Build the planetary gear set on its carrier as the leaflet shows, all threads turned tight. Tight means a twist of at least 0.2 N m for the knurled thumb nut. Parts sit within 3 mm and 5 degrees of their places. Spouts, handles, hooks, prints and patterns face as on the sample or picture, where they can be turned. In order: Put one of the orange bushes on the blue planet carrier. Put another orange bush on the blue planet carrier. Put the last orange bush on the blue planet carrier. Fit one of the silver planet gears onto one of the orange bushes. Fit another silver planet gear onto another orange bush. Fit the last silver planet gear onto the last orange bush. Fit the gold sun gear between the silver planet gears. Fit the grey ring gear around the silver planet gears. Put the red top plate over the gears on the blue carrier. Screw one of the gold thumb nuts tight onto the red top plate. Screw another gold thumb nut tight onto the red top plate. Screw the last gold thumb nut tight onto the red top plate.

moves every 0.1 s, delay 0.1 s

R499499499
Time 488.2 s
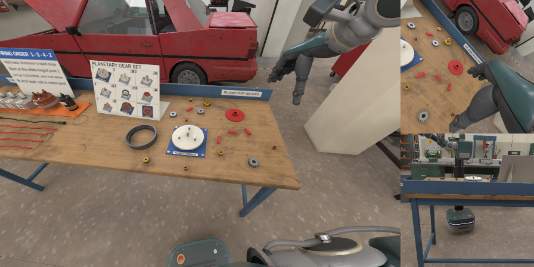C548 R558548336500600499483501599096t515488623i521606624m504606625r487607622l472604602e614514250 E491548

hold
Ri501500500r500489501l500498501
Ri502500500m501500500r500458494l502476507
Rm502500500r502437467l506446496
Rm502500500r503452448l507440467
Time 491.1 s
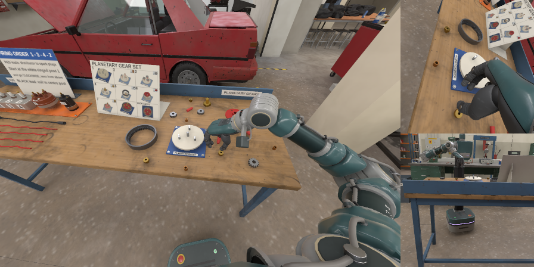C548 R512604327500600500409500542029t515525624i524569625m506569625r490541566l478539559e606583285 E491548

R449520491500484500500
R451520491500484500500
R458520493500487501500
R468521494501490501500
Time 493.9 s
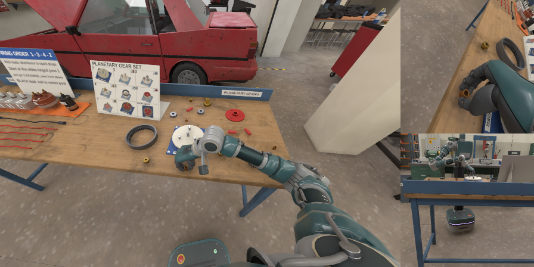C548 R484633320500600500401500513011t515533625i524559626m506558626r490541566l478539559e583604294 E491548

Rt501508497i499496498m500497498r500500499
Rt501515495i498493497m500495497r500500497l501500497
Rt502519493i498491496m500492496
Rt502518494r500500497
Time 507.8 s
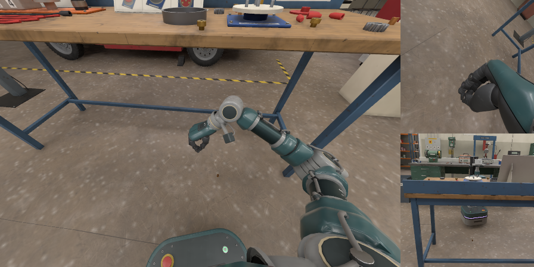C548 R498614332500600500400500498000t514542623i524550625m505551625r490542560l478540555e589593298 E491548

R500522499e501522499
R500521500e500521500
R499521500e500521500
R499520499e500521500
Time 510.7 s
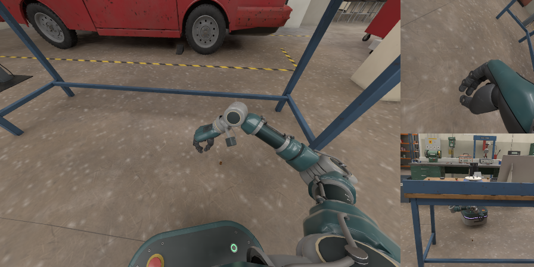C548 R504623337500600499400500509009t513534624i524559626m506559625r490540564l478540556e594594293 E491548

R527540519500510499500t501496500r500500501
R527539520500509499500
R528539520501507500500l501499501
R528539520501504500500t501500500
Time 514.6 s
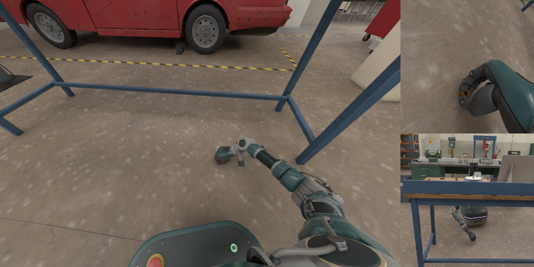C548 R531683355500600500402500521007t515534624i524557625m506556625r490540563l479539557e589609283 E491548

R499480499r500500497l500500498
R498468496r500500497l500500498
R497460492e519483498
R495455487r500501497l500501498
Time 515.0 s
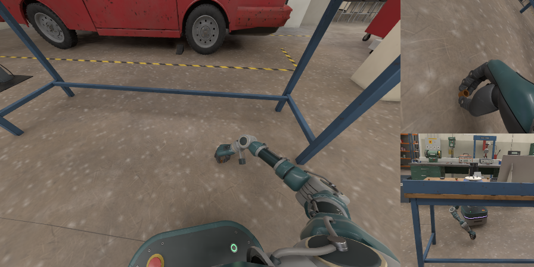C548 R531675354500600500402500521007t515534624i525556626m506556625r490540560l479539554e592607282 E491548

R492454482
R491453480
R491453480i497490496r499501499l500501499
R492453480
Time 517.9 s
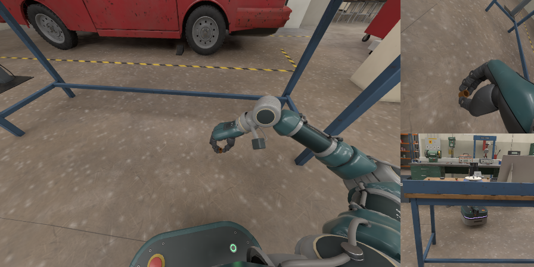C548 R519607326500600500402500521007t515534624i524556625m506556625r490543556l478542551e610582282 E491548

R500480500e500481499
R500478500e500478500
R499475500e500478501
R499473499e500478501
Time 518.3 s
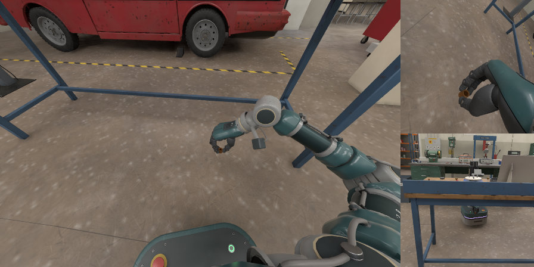C548 R519607326500600500402500521007t515534624i524556625m506556625r490543556l478542551e610582282 E491548

R499475499e500478500
R500477500e500478499
R500477500e501477499
R500477499e501477499
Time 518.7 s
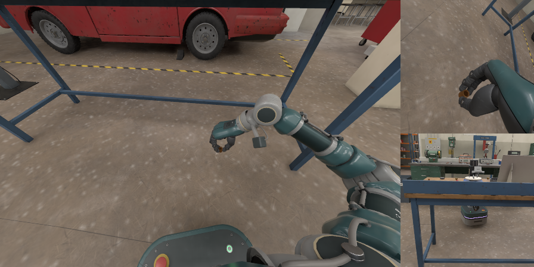C548 R519605326500600500402500521007t515534624i524556625m506556625r490543556l478542551e609582282 E491548

R500478499e501478499
R500480500e500479499
R499479500e500478499
R499478499e500477499
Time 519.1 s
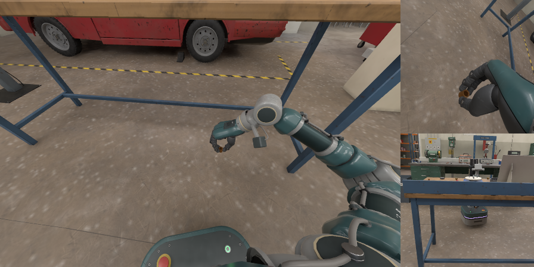C548 R519605326500600500402500521007t515534624i524556625m506556625r490543556l478542551e609581282 E491548

R499477499e501477499
R500476499e501477500
R500479500m500493497e500480500
R500481500e500481499
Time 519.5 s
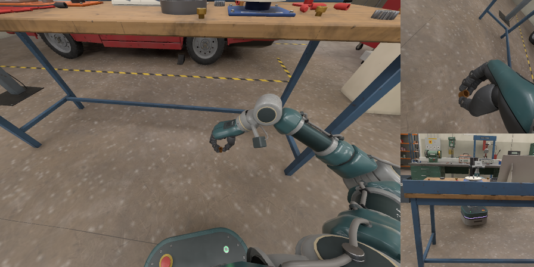C548 R519605326500600500402500521007t515534624i524556625m506556625r490543556l478542551e609581282 E491548

R499480499e500480499
R499477499e500478500
R499478499e500478500
R500479500e501479499
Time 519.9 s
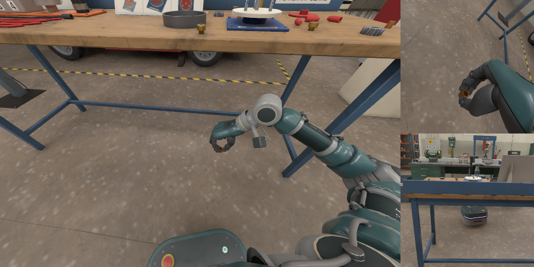C548 R519605326500600500402500521007t515534624i524556625m507556625r490543556l478542551e609582282 E491548

R500480500e501480499
R500481499e501481499
R499483499e500482499
R499480499e500481499
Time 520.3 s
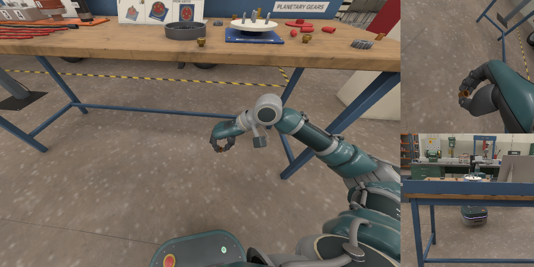C548 R519605326500600500402500521007t515534624i524556625m507556625r490543556l478542551e609581282 E491548

R499479500e500479499
R500478499e501478499
R500479499e501479499
R499480499e500480499
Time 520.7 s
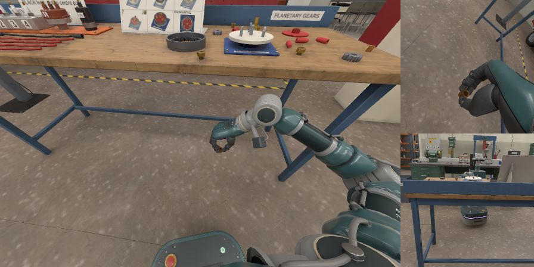C548 R519606326500600500402500521007t515534624i524556625m507556625r490543556l478542551e609581282 E491548

R499478500e500478500
R499479499e501478499
R500479499e501479499
R500480499e500481499
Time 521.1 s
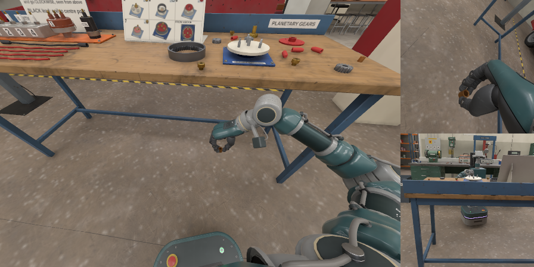C548 R519606326500600500402500521007t515534624i524556625m507556625r490543556l478542551e609581282 E491548

R499480500e500480499
R499478499e500478499
R499476499e501477499
R500477499e501477499
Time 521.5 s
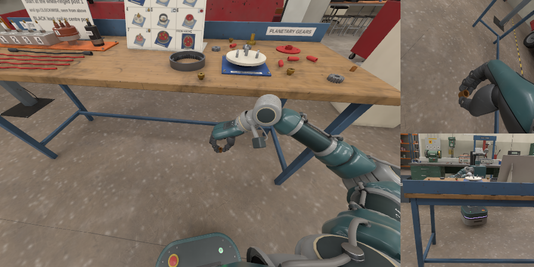C548 R519606326500600500402500521007t515534624i524556625m507556625r490543556l478542551e609582282 E491548

R500478499e501478499
R499479499e501479499
R499480499e500480499
R499483500e501480498
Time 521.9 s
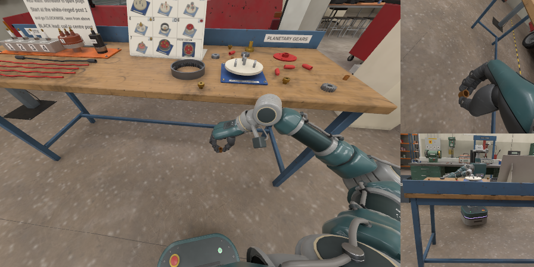C548 R519605326500600500402500521007t515534624i524556625m507556625r490543556l478542551e609581282 E491548

R499486500e501481498
R499489499e501486498
R500492499e501491498
R500495499
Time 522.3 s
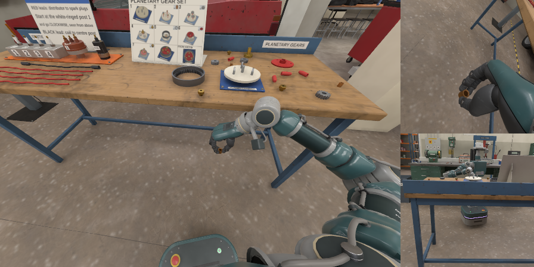C548 R519607326500600500402500521007t515534624i524556625m507556625r490543556l478542551e609581282 E491548

hold
hold
hold
R499498499
R499496499e500497500
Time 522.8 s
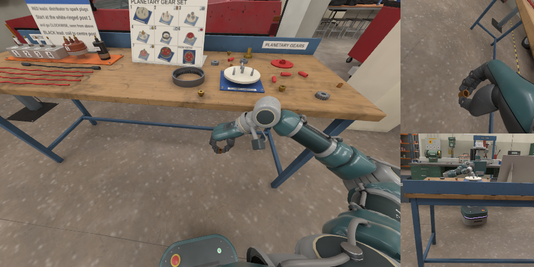C548 R519607326500600500402500521007t515534624i524556625m507556625r490543556l478542551e609581281 E491548

R499492499e500492500
R499487499e501487499
R499483499e501483499
R499479499e500481500
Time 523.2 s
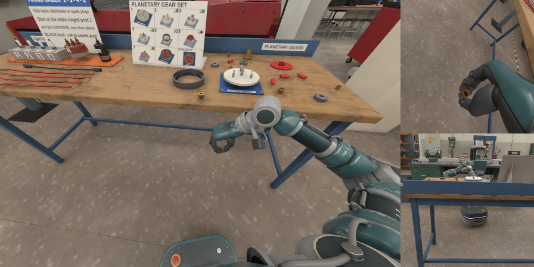C548 R519607326500600500402500521007t515534624i524556625m507556625r490543556l478542551e609582282 E491548

R499475499e500479501
R499476499e500479500
R500478499e500479499
R500479499e501479499
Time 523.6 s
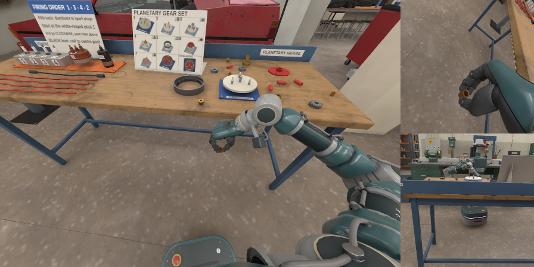C548 R519605326500600500402500521007t515534624i524556625m507556625r490543556l478542551e609581282 E491548

R499480499e501480499
R499479499e500480499
R499478499e500478499
R499477499e501477499
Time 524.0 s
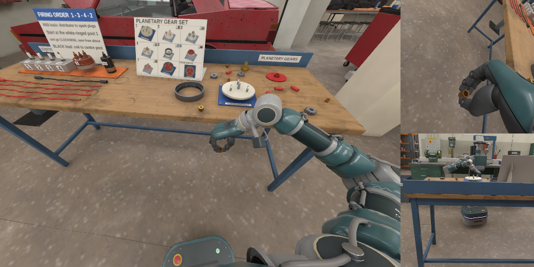C548 R519605326500600500402500521007t515534624i524556625m507556625r490543556l478542551e609582282 E491548

R499479499e501478499
R499480499e501479499
R500481499e501480499
R500480499e501481499
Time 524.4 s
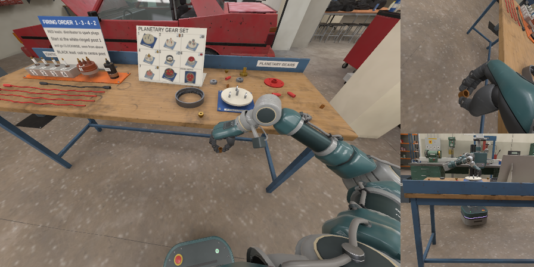C548 R519606326500600500402500521007t515534624i524556625m507556625r490543556l478542551e609581282 E491548

R499480499e500481499
R499479499e500479499
R499479499e501478499
R499480499e501479499
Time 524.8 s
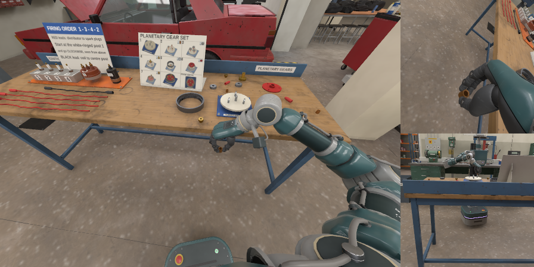C548 R519605326500600500402500521007t515534624i524556625m507556625r490543556l478542551e609582282 E491548

R499480499t503516495e501480499
R499480499e500481499
R499479499e501480499
R499481499e501480499
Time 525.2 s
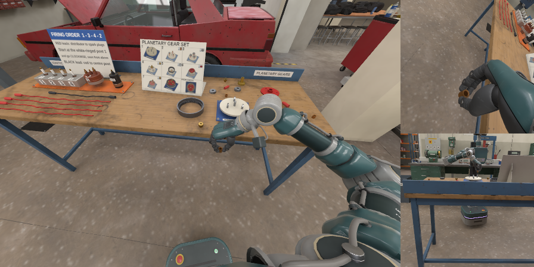C548 R519605326500600500402500521007t516534624i524556625m507556625r490543556l478542551e609582282 E491548

R499482499e501481498
R499480499e501479498
R499480499e501478498
R499484499e502479497
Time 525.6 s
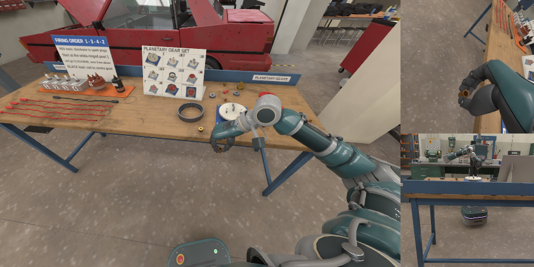C548 R519606326500600500402500521007t516534624i524556625m507556625r490543556l478542551e609582282 E491548

R499489499e501486497
Re501493498
R499498499
hold
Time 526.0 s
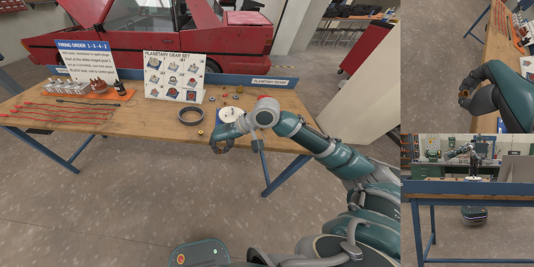C548 R519608326500600500402500521007t516534624i524556625m507556625r490543556l478542551e609582281 E491548

hold
hold
B501499500
Rt501516495i498491497m499493497 B506497499
B514494497
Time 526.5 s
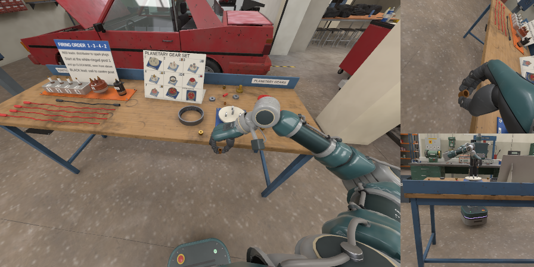C548 R519608326500600500402500521007t516534624i524556625m507556625r490543556l478542551e609581282 E491548

B524489495
B533485494
B541482492
B547479491
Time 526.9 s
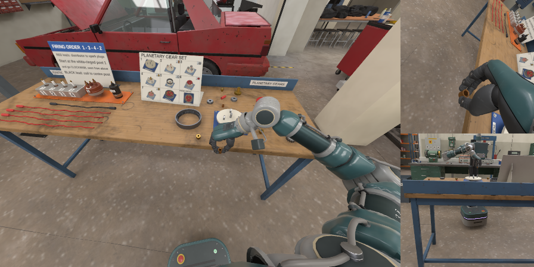C548 R519607326500600500402500521007t515534624i524557626m506556625r490543556l478542551e609581282 E491548

B551477490
B553476490
B554475489
R499499498 B553475489
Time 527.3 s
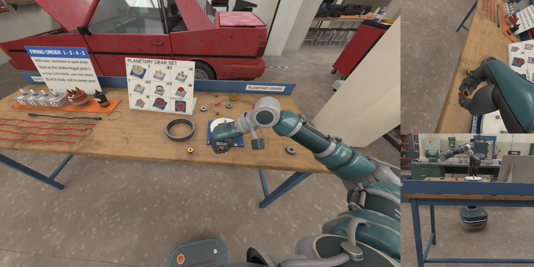C548 R519608326500600500402500521007t515534624i524557626m506556625r490543556l478542551e609581281 E491548

B550477490
B546480491
B540482492
B533485494
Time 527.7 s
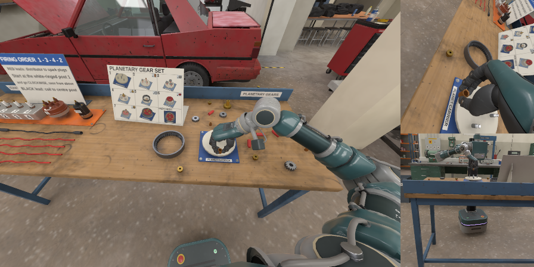C548 R519608326500600500402500521007t515534624i524557626m506556625r490543556l478542551e609581281 E491548

B524489495
B515493497
B506497498
hold
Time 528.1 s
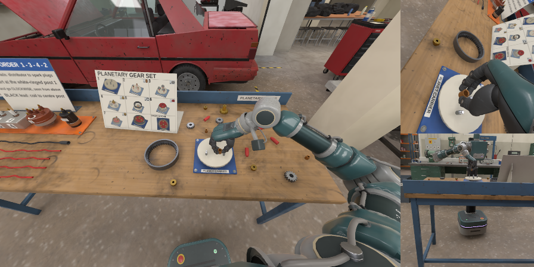C548 R519607325500600500402500521007t515534624i524557626m506556625r490543556l478542551e609581281 E491548

hold
hold
hold
hold
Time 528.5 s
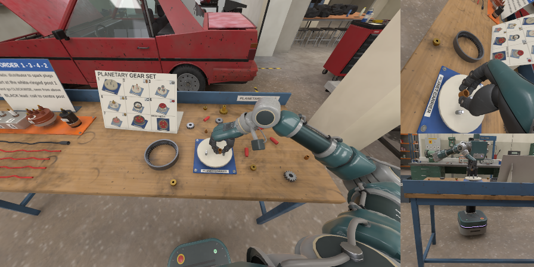C548 R519607326500600500402500521007t515534624i524557626m506556625r490543556l478542551e609581282 E491548

hold
hold
R498496506
R497494516
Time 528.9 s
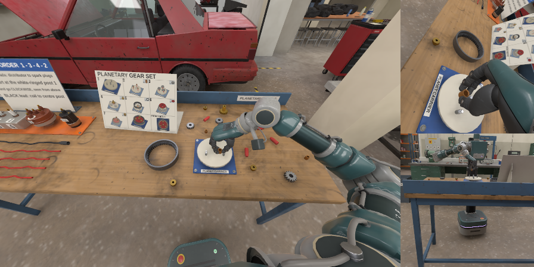C548 R519607326500600500402500521007t515534624i524557626m506556625r490543556l478542551e609581281 E491548

R496495530500501500500
R495497541500502500500t500515495i498490496
R494501544500504500500
R494505540501505500500
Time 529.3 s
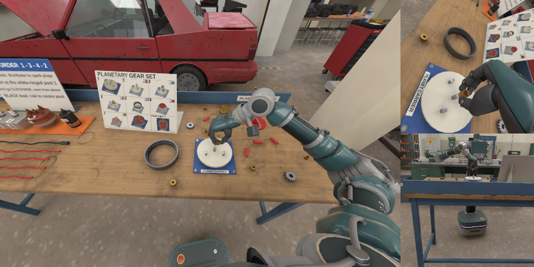C548 R518606338500600500403500523007t515534624i524556626m506557625r490543556l478542551e603584289 E491548

R496511524
R498515509
R500511501
hold
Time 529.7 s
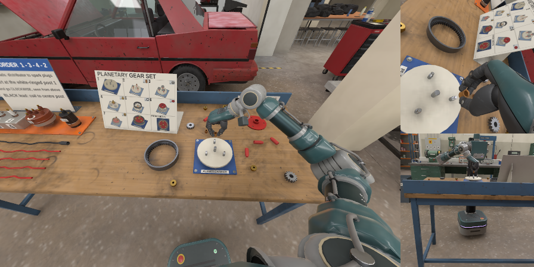C548 R516610349500600500404500527007t514534624i525556625m506557625r490543556l478542551e597587293 E491548

hold
Rt503515495
hold
hold
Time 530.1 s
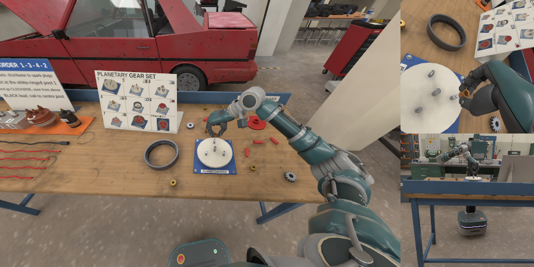C548 R516611350500600500404500527007t514534624i525556625m506557625r490543556l478542551e597587293 E491548

R498499498
R498499497
R498499497
R499499498
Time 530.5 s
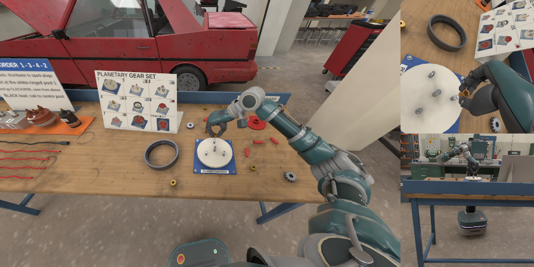C548 R516611349500600501404500527007t515534624i525556625m506557625r490543556l478542551e597587293 E491548

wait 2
R500505499
R500511500
R500512500
R500510499
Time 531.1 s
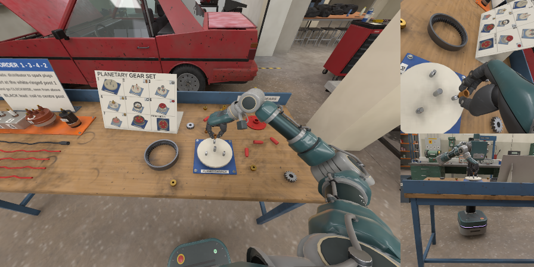C548 R516613349500600501404500527007t515534624i525556625m506557625r490543556l478542551e597588292 E491548

R499508499500500499500
R499506499
R499503499
hold
